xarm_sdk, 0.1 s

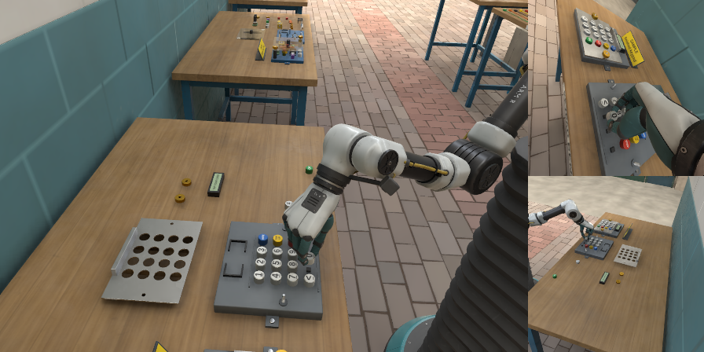R 602 -170 65, 0 0 -100, 94 35 0, 8, tips 15 31 124, 16 61 125, 7 45 62, -10 43 56, -22 42 51. Base. Camera 914 244 608, -37 -73 -58, -90 44 2
arm.set_servo_cartesian([601.7, -169.6, 64.6, -179.7, 0.0, 110.3])
arm.set_gripper_position(68)
arm.move_thumb(15.2, 30.6, 123.8)
arm.move_index(16.1, 61.3, 125.1)
arm.move_middle(6.6, 45.3, 62.3)
arm.move_ring(-10.4, 42.9, 55.7)
arm.move_little(-21.9, 41.8, 50.6)
base.move(0.0, 0.0, 0.0)

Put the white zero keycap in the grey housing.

arm.set_servo_cartesian([602.2, -166.0, 61.4, -179.8, 0.0, 110.3])
arm.set_gripper_position(0)
arm.move_thumb(16.2, 41.1, 120.9)
arm.move_index(16.6, 51.9, 122.4)
arm.move_middle(6.6, 45.3, 62.2)
arm.move_ring(-10.6, 43.2, 55.6)
arm.move_little(-21.4, 41.8, 50.5)
base.move(0.0, 0.1, 0.0)
